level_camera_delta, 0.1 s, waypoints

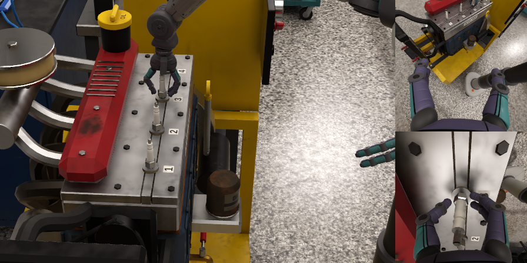R -69 767 1222, -5 100 1, 100 5 3, 26, tips 0 -19 95, 8 17 96, -8 18 96. L 270 536 721, -49 65 58, 75 -1 66, 83, tips 0 50 96, 8 -49 97, -8 -49 97. Camera 789, 1 58 81, 100 -1 0

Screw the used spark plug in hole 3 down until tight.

R500500500504431499501t500499500i500502500m500501500
